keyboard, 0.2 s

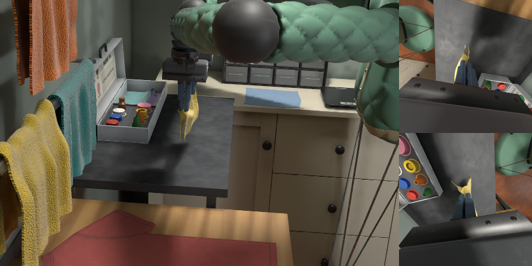R -1 546 1718, 0 100 -1, 100 0 -10, 3. L -17 547 1579, 0 100 0, -99 0 10, 2. Base. Camera 708, 2 37 93, 100 -4 0

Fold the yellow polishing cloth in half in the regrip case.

R> r1 w40 q1 L> d1 r1 w39
